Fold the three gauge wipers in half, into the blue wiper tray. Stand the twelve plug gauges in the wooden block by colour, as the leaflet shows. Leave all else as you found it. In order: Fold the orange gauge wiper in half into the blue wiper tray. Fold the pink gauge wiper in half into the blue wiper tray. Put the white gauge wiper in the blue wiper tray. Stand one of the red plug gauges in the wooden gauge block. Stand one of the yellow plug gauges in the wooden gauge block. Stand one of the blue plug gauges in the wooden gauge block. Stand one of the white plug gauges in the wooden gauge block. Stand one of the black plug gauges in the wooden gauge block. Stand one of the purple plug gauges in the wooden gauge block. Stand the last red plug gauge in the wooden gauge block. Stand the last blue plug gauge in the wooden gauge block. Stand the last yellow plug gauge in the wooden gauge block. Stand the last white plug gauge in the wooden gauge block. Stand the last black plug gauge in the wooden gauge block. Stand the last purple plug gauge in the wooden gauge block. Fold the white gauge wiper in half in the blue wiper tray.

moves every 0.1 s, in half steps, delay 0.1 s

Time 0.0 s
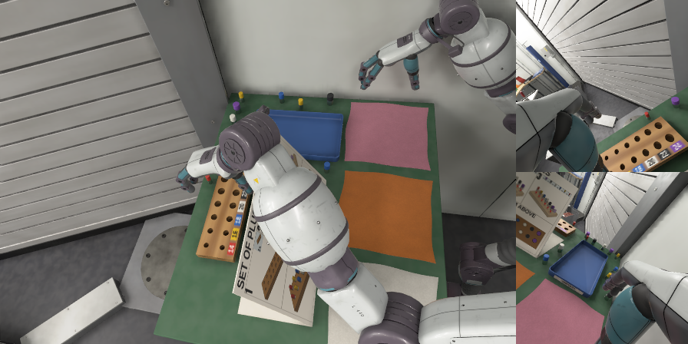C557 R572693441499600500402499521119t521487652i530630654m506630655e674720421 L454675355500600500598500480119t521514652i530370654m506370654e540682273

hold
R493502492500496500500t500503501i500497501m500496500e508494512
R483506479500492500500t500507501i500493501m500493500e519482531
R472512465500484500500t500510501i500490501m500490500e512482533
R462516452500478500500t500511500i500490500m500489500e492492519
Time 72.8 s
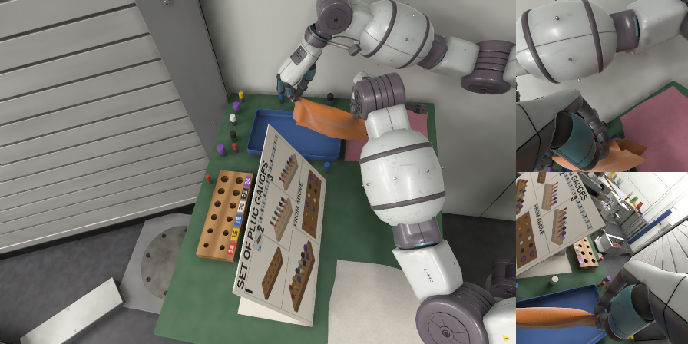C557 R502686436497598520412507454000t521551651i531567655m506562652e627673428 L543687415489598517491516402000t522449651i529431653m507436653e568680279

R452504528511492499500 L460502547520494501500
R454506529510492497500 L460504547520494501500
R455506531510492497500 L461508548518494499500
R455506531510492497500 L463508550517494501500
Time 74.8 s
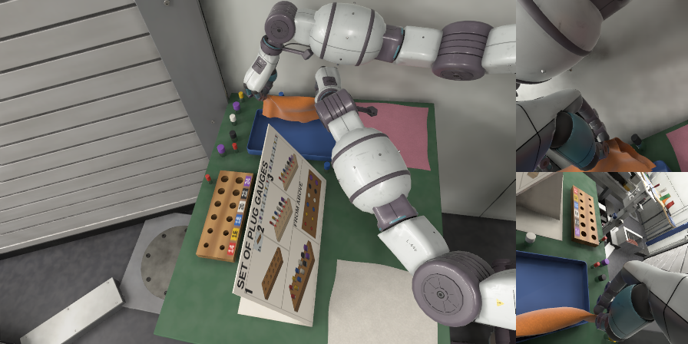C557 R479700453499593536422522442000t521552651i531567655m506562652e603653422 L524700443488590543502543410000t522449651i529431653m507436653e568674291

hold
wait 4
R500504497 L500504497498500499500
R498508493498498499500 L499510494496500499500
R497514488497498500500 L499514489493500499500
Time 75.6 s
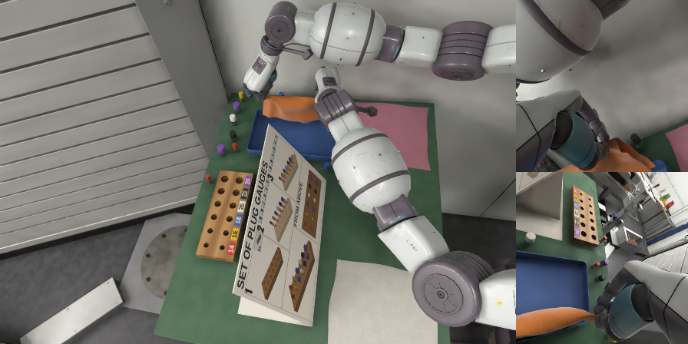C557 R479700453499593536422522442000t521552651i531567655m506562652e603653422 L524700443489590542502543410000t522449651i529431653m507436653e568674291

R496516486494498501500 L497516485493500499500
R498522483494498501500 L495520483491498498500
R497520482493496499500 L495522481488498498500
R496522479492496501500 L495520481487498500500
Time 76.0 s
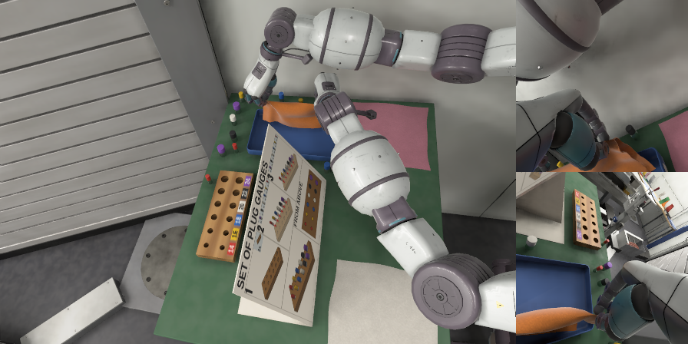C557 R478704450499595533423520440000t521552651i531567655m506562652e603654420 L524704440489592537503537407000t522449651i529431653m507436653e568674290

R496520479492496501500 L493518479486498499500
R496522479492498501500 L495520481487498497500
R495520481492498501500 L495520481486498499500
R496520479492496501500 L496520479487498500500
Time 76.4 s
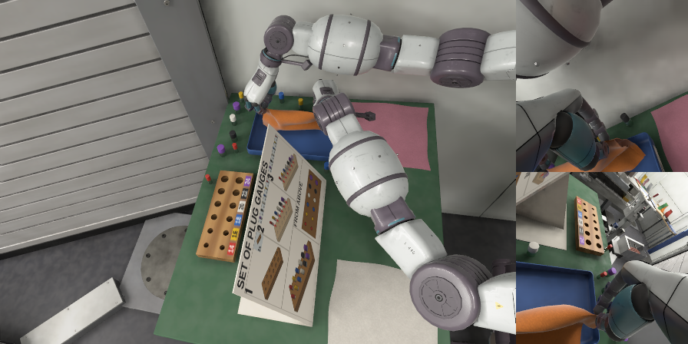C557 R477708445497596527424515437000t521552651i531567655m506562652e602655418 L523708435489595528505528404000t522449651i529431653m507436653e567673290

R496522479492496501500 L497520482487498500500
R496522479493496502500 L495522481488498498500
R495520478493496502500 L495520481490498500500
R496522479493496502500 L495520478490498500500
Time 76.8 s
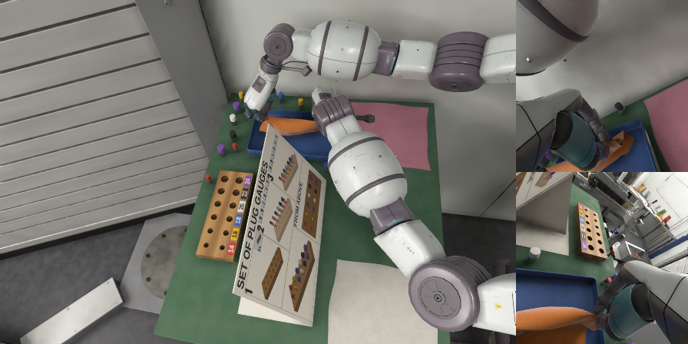C557 R476713441496598521426511434000t521552651i531567655m506562652e601656416 L522713431489598519506520402000t522449651i529431653m507436653e566673289

R496522479493496499500 L496520479490498500500
R496522479493496499500 L495520481490498500500
R493520479493496502500 L495522481490498500500
R495522481494496501500 L495522481490498500500
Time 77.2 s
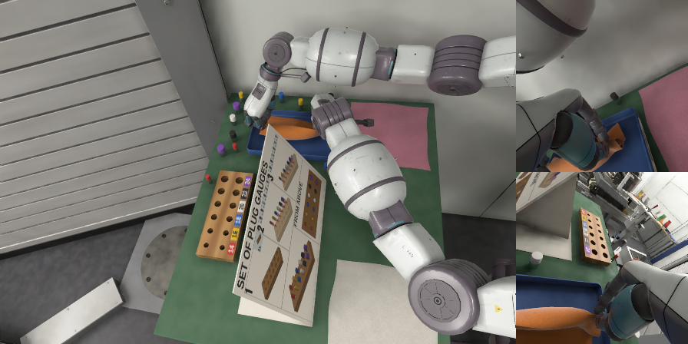C557 R475717436495599516428507431000t521552651i531567655m506562652e599657413 L521717426489599512508513401000t522449651i529431653m507436653e565673288

R497524482494498501500 L495522481490500500500
R495520481496498502500 L494522482491500498500
R498524480496496502500 L494522482493498499500
R498524480494496501500 L497524482493498499500
